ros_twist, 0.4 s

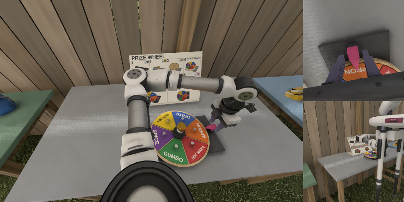R 506 -329 80, 1 0 -100, -100 -7 -1, 38. Base. Camera 250 -7 548, 68 -6 -73, -9 -100 0

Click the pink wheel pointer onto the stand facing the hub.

twist: {linear: {x: -0.086, y: 0.104, z: 0.175}, angular: {x: 0.00, y: 0.02, z: 0.00}}
gripper: {position: 0.070}
cmd_vel: {linear: {x: 0.000, y: 0.000}, angular: {z: 0.000}}
